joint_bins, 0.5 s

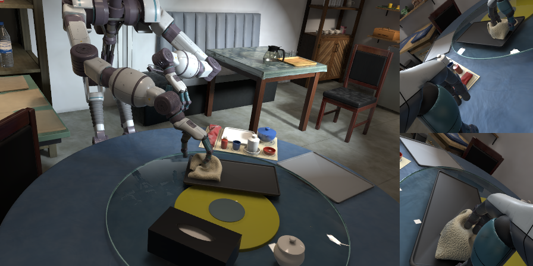R joints 94 11 -83 47 74 -38 2, 983 56 88, 8 6 -100, 81 57 10, 75, tips 21 11 154, 30 106 154, 5 106 155. L joints 60 42 -54 130 19 -109 85, 590 151 145, 0 -1 -100, -89 -46 0, 50, tips 21 -23 153, 30 -93 154, 6 -93 154. Torso joints 482. Base. Camera 2048 -608 794, -76 48 -43, 49 86 9

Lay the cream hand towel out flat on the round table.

125 127 129 125 128 131 125 161 128 128 128 128 128 128 128 128 128 128 128 128 128 128 128 128 107 128 128 128 128 128 128 128 128 128 128 128 128 128
